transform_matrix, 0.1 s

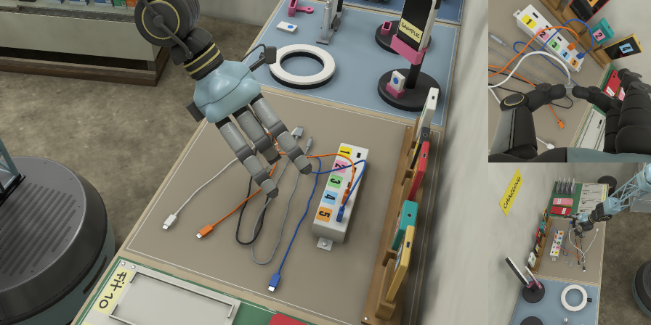R 874 -50 131, 64 -10 -76, 43 -77 46, 9, tips 0 -18 159, 30 95 176, 0 14 160, -30 95 176. Camera 1022 -598 721, -23 64 -73, 94 33 -1
matrix: 0.640 0.430 0.637 0.874 0.624 -0.775 -0.104 -0.050 0.449 0.464 -0.764 0.131; gripper: 0.009; thumb: 0.000 -0.018 0.159; index: 0.030 0.095 0.176; middle: 0.000 0.014 0.160; ring: -0.030 0.095 0.176

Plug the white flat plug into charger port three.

matrix: 0.628 0.317 0.711 0.906 0.526 -0.846 -0.088 -0.027 0.573 0.429 -0.698 0.134; gripper: 0.000; thumb: 0.000 -0.002 0.149; index: 0.030 0.094 0.177; middle: 0.000 -0.010 0.144; ring: -0.030 0.094 0.176
